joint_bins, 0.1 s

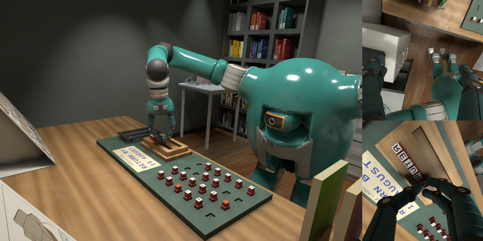R joints 123 97 -94 118 -72 82 87, 428 -319 76, -9 4 -100, -73 68 9, 2, tips 0 -10 145, 12 14 147, -12 6 145. L joints 150 97 -72 118 -46 115 -25, 329 277 322, 0 -1 -100, -1 -100 1, 126, tips 0 75 145, 12 -74 147, -12 -74 147. Torso joints 366. Base. Camera 1002 219 376, -75 -60 -29, -63 77 4

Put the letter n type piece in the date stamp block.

127 128 128 128 127 127 128 0 128 128 128 128 128 128 128 128 128 128 128 128 128 128 128 128 255 128 128 128 128 128 128 128 128 128 128 128 128 128
